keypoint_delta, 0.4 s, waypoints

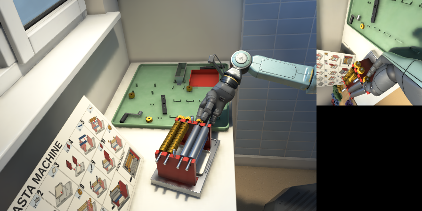R 76 608 728, -41 2 -91, -42 88 21, 8, tips 20 36 148, 21 74 150, 8 54 76, -13 51 67. Base. Camera 720, -7 59 81, 99 11 0

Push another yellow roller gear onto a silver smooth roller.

R500500500502496499498504501t500499500i500501500m500500500r500500500
